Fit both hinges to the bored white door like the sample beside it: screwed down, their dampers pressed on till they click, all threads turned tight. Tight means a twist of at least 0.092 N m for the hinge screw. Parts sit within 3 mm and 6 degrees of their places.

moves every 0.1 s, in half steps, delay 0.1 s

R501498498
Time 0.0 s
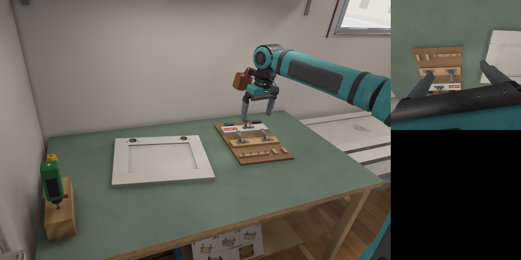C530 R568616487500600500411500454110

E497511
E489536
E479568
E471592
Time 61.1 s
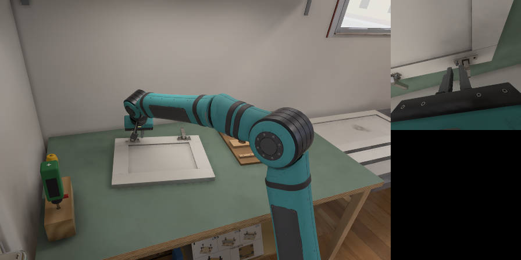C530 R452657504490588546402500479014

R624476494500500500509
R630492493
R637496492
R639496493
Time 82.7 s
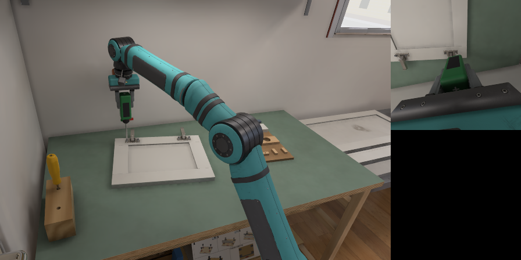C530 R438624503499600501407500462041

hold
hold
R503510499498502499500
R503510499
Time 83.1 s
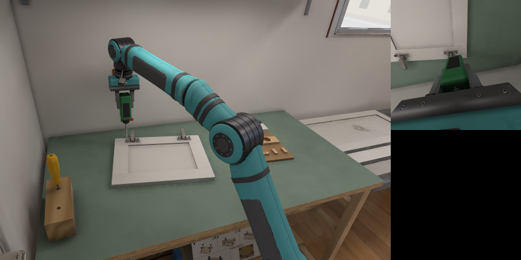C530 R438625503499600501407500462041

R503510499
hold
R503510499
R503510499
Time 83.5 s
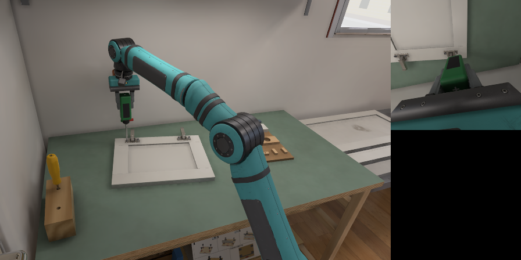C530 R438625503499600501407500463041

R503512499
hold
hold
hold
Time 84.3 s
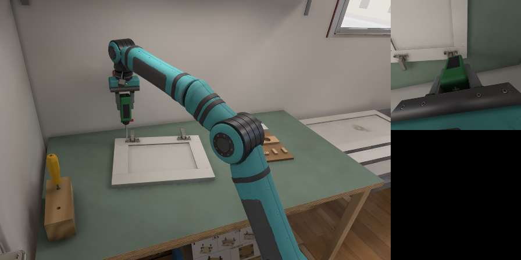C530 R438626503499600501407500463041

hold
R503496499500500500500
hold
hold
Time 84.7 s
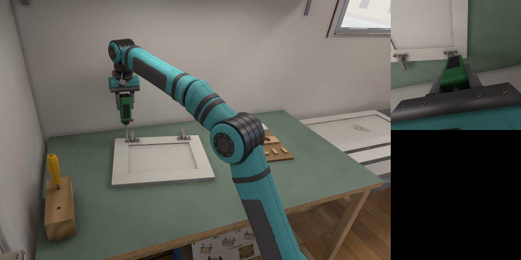C530 R438626503499600501407500462041

hold
hold
R503496499500496500500
R503494499500488500500
R503482499500488500500
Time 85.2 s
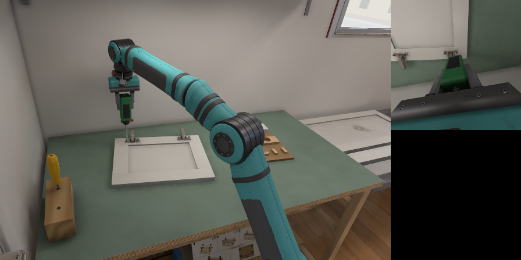C530 R438626503499600501408500460041

R504468500
R515448501500500500500
R527438504500504500500
R547452507498508499500
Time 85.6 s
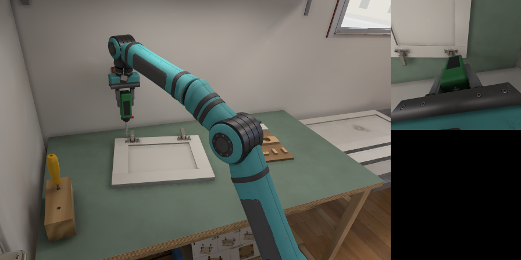C530 R439621503500600501410500457041

R563476512498510499500
R560508512
R544522509
R525520502
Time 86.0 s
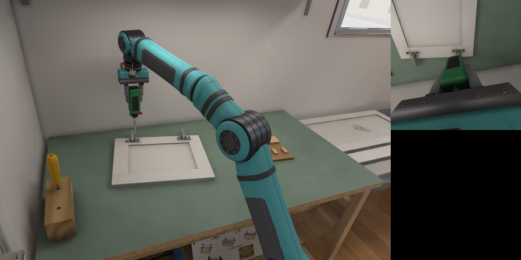C530 R448618506500600500408500461041

R511510500
hold
hold
R503496499
R503500499
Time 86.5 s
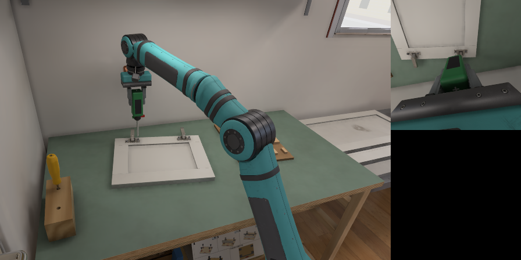C530 R450621506500600500408500461041

R502506501
R504510502
R504512500
R503512499
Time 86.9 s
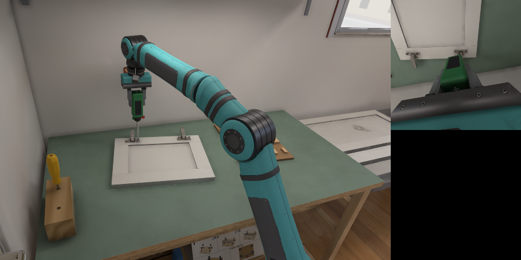C530 R450623506500600500408500461041

R503512499
R503512499
R503512499498502499500
hold
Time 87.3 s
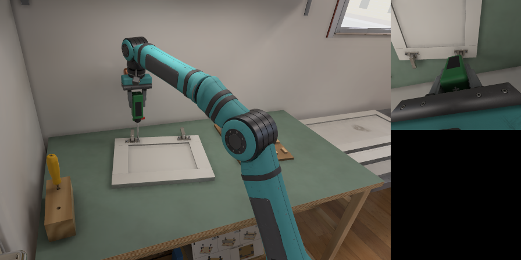C530 R450623506499600501408500461041

hold
hold
hold
hold
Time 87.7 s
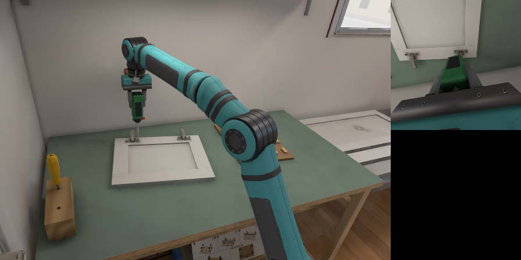C530 R450624506500600501408500462041

R503512499
hold
hold
hold
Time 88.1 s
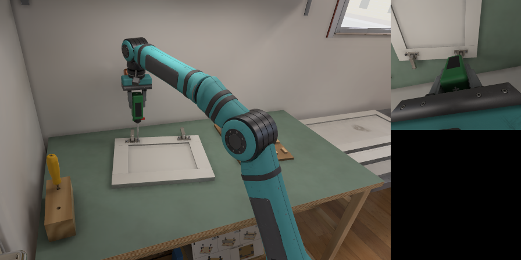C530 R450624506500600501408500462041

hold
R503510499498502499500
hold
R503510499
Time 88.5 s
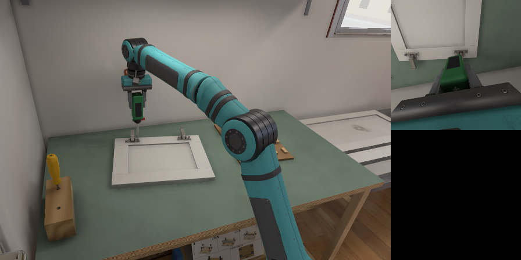C530 R450625506500600501407500462041

hold
R503510499
R503510499
R503510499
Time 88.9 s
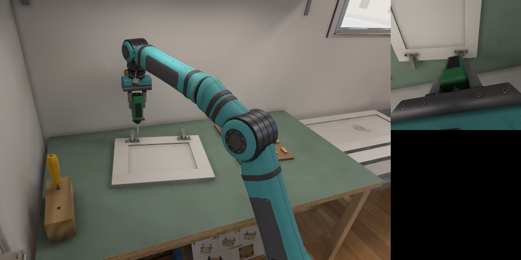C530 R450625506499600501407500462041

hold
R501510498
R501510498
R503510499498502499500
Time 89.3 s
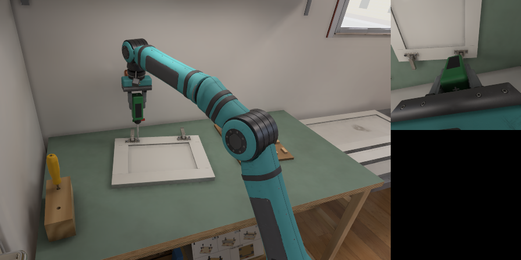C530 R450625506499600501407500463041

R503510499
R503510499
hold
hold
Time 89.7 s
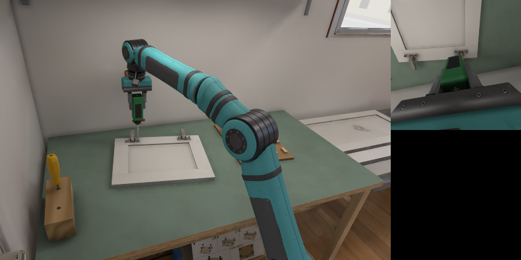C530 R450626506499600501407500463042

R503510499
hold
R503496499500500500500
hold
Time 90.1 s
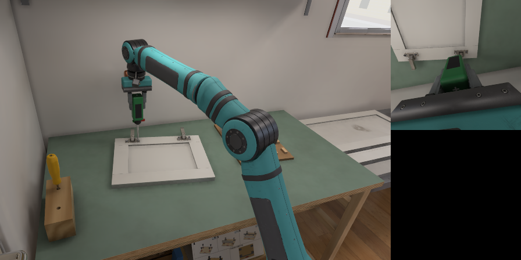C530 R450626506499600501408500462041

hold
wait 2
R503496499500496500500
R503494499500488500500
R503482499500488500500
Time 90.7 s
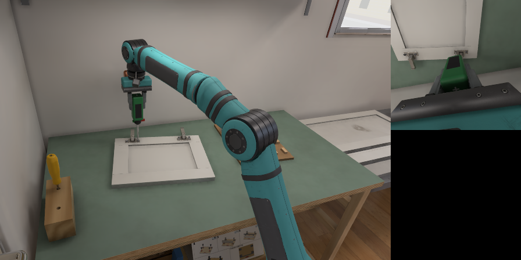C530 R450626506500600501408500461041

R507470499
R529464505
R556466509
R591478518499504502500
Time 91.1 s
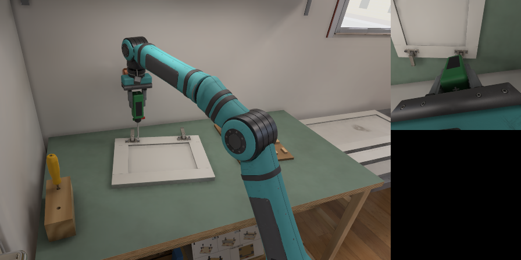C530 R450623506500600501410500456041

R618488523
R636494527500506500500
R640496527500506500500
R631496526
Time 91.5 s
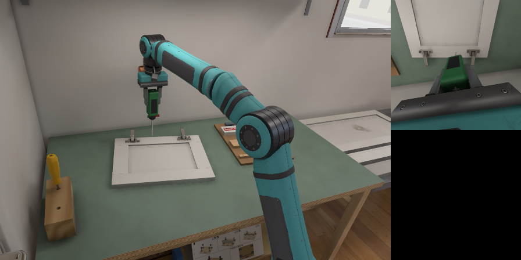C530 R468621510499600500409499458041

R623498525498504499500
R600498521
R577498514
R544496508
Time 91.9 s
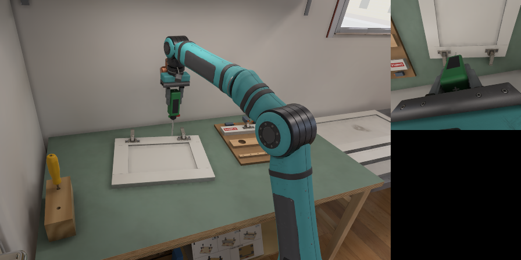C530 R487621514499600500408499460041

hold
hold
hold
hold
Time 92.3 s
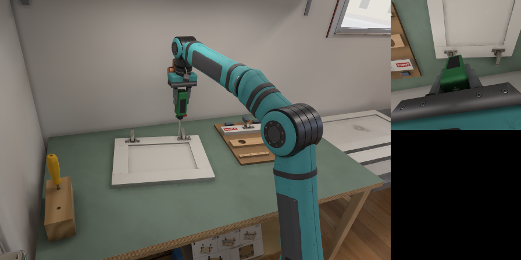C530 R494621516500600499408499460041

hold
R502496496
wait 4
R501498498
R502504501
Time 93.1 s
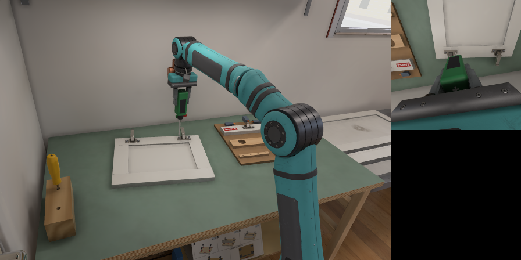C530 R494621515500600499408499460041

R501508503
R502512501
R502512501
R503514499
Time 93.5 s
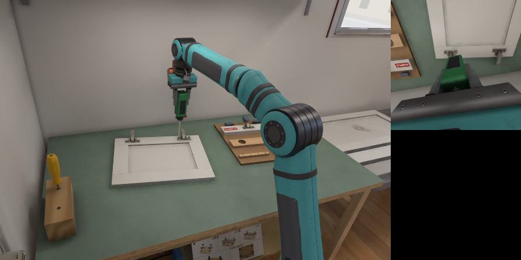C530 R494623516499600499408499460041

R501514498500502500500
hold
hold
R500512500
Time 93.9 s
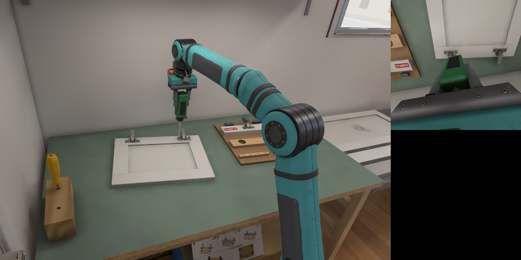C530 R494624516499600500408499461041

hold
hold
hold
hold
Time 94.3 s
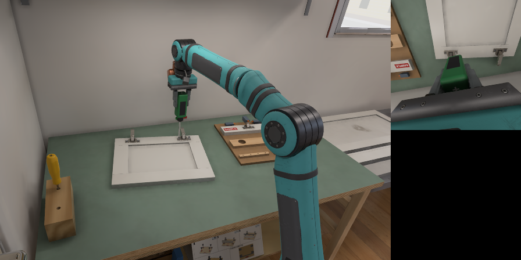C530 R494624516499600500408499461041

hold
hold
R501510498500502500500
hold
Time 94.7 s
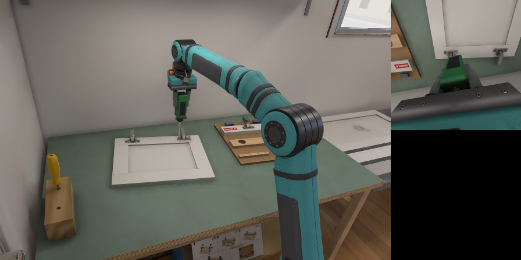C530 R494624516500600500408499461041

hold
hold
R502510501
hold
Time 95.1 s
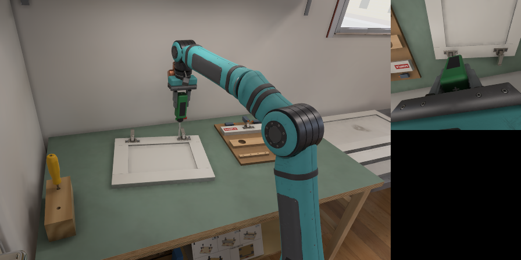C530 R494625516500600500408500462041

hold
R501510498
R501510498
hold
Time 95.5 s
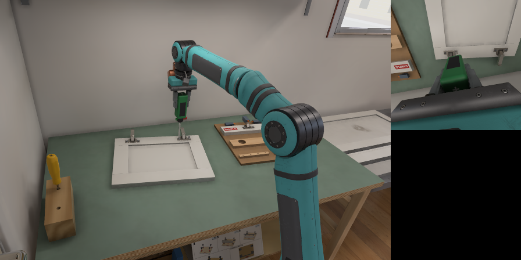C530 R494625516499600500408499462041

hold
R500510500
R500510500500502500500
hold
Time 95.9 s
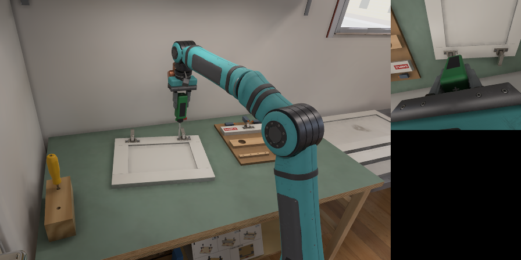C530 R494625516499600500408499462041

hold
R501510498
hold
hold
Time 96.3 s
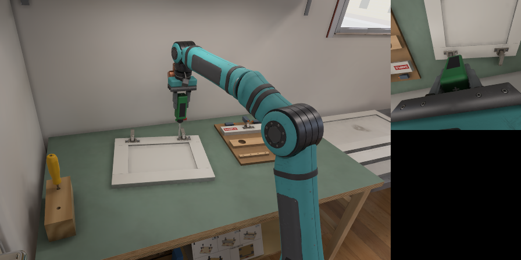C530 R494626516500600500407500462041

hold
R502510501
R501496498500500500500
hold
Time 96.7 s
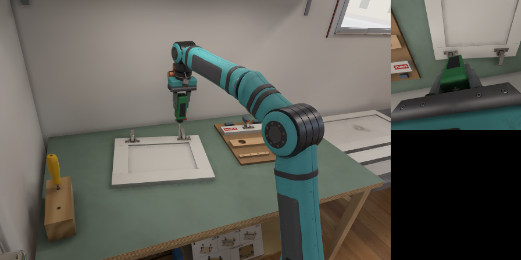C530 R494626516499600500408500461041

hold
hold
hold
R501496498500496500500
R501494498500488500500
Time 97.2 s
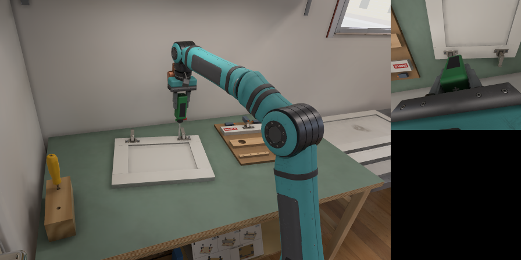C530 R494626516500600500408500460041

R503484499500488500500
R505468498
R513450500502500501500
R526440502502504501500
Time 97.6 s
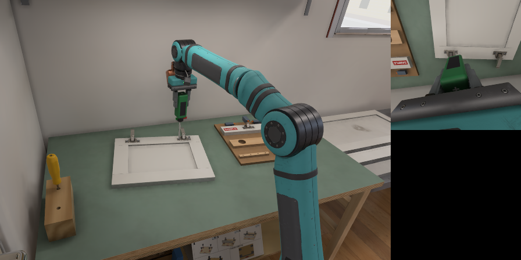C530 R494624516500600500411500455041

R547456505500508500500
R562480510501508498500
R559508511501508498500
R543524507
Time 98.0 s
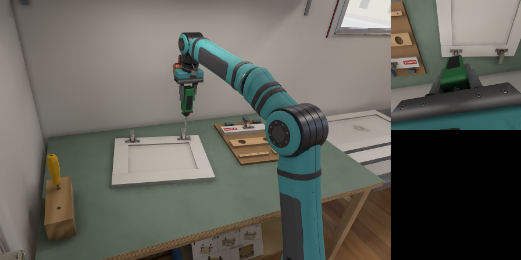C530 R502617517500600500409500459041

R523520502
hold
hold
R501496498
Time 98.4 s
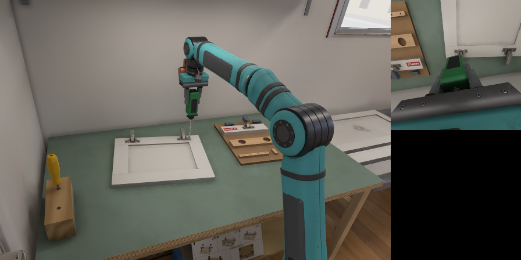C530 R506621518500600501408501460041

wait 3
R501498498
R499504497
R499510497
R499512497
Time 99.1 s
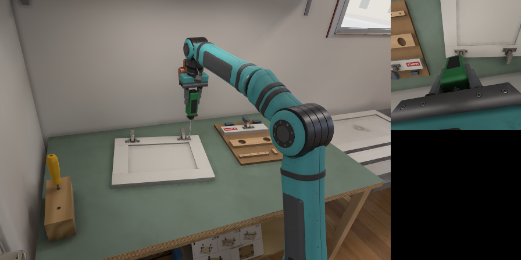C530 R506622518500600501408501460041

R501512498
R501512498
R501514498
hold
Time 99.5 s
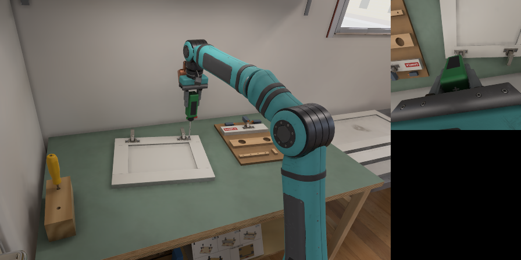C530 R506623518500600501408501460041

hold
hold
hold
hold
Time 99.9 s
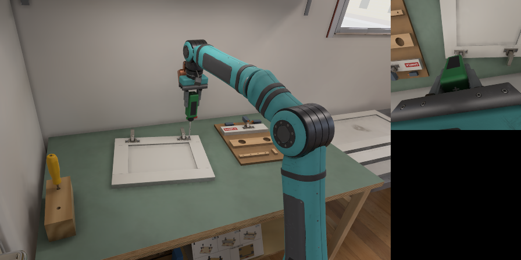C530 R506624518500600501408501460041

R501510498
R501510498500502500500
hold
hold
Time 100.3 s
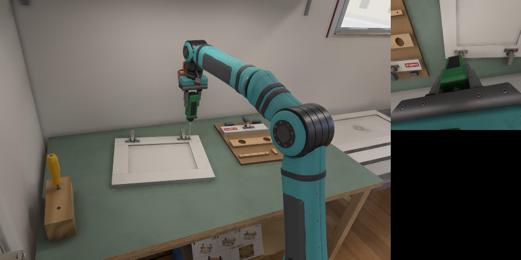C530 R506624518500600501408501460041

R501510498
hold
hold
R502510501
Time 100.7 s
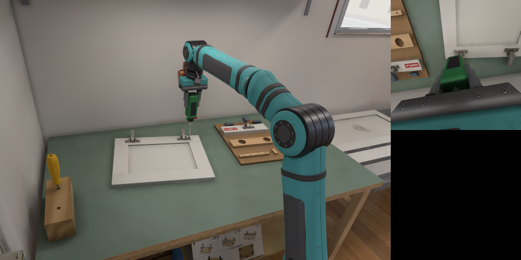C530 R506624518500600501408501461041

hold
R502510501
R501510498500502500500
R501510498
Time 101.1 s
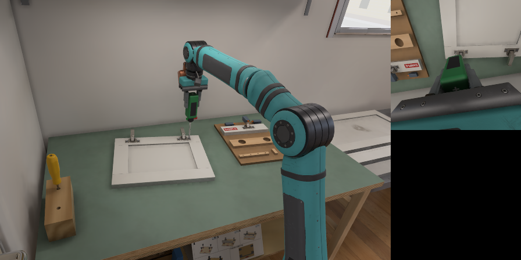C530 R506625518500600501408501461041

hold
hold
R501510498
R501510498
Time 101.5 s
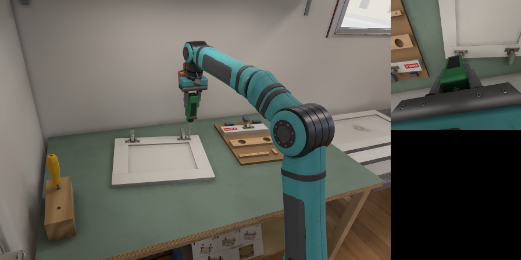C530 R506625518500600501408501462041

R501510498
R500510500
R500510500
hold
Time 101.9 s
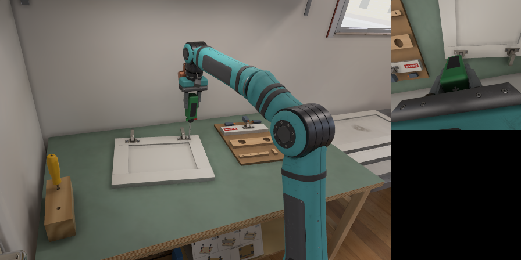C530 R506625518500600501408501462041

R501510498
R501510498499502502500
hold
hold
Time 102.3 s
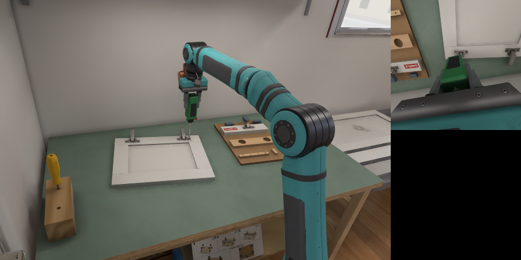C530 R506626518500600501408501461041

R501496498500500500500
hold
hold
hold
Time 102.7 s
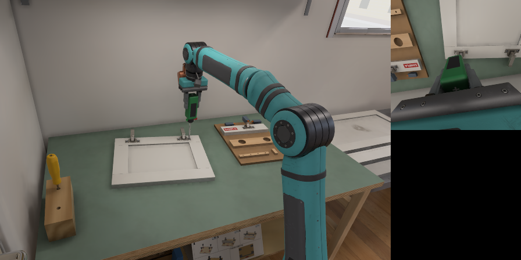C530 R506626518500600501409501460041

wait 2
R501496498500496500500
R501494498500488500500
R501484498500488500500
R500468496
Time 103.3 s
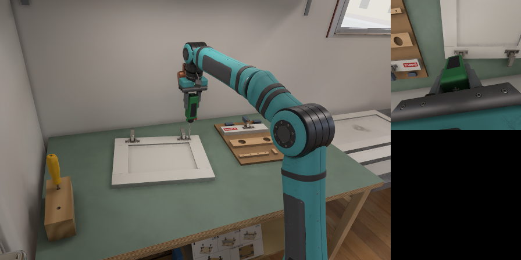C530 R506626518500600501409501458041

R495442488
R487422478
R471414456
R457418435
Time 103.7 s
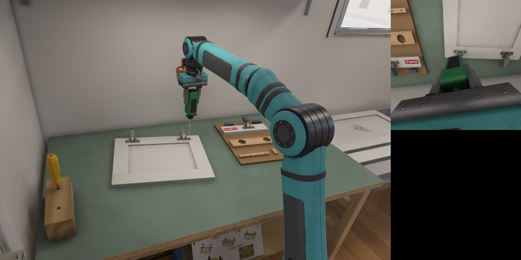C530 R505618516500600501411501455041

R442440416
R432464405500502500500
R427484396
R424492390
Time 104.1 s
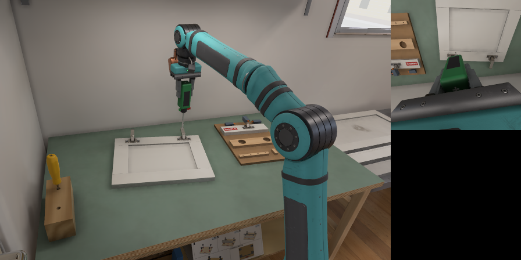C530 R496608504501600502411501455041

R422496387499502502500
R420496387
R420498387
R420496387
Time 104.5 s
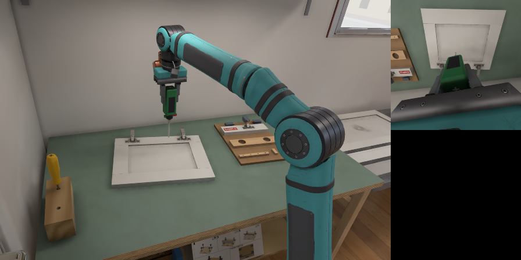C530 R482608486500600502410501456041

R419496387
R421496388499502502500
R421496388
R422496386
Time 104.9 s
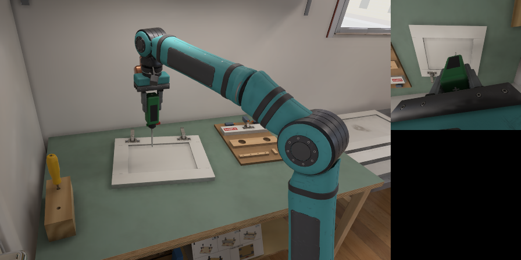C530 R468608466500600501410501456041

R421496387500502500500
R421498387
R421498387
R420496387499502502500
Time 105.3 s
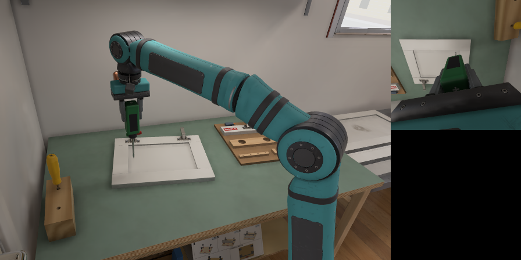C530 R454608447501600502410501457041

R420496387
R420496388
R420496388
R419496388
